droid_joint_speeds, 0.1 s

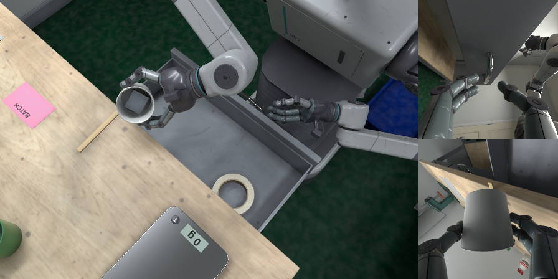R joints 155 26 -119 127 75 -108 -6, 631 -184 243, 59 -65 -48, 21 70 -68, 72, tips 0 -47 146, 12 42 147, -12 42 147. L joints -4 60 -49 140 -125 -28 -43, 327 11 44, 65 -75 13, -8 11 99, 32, tips 0 25 145, 12 -25 147, -12 -24 147. Torso joints 79. Camera 778 183 866, -28 -28 -92, -67 74 -2

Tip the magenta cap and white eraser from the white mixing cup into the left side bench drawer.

[-0.05, -0.14, -0.18, 0.26, 0.17, -0.14, -0.19, 0.55, 0.000, 0.000, 0.000, 0.000, 0.000, 0.000, 0.000, 0.000, 0.000, -0.01, 0.00, 0.01, 0.02, 0.01, 0.01, -0.02, 0.74, 0.000, 0.000, 0.000, 0.000, 0.000, 0.000, 0.000, 0.000, 0.000, -0.005]
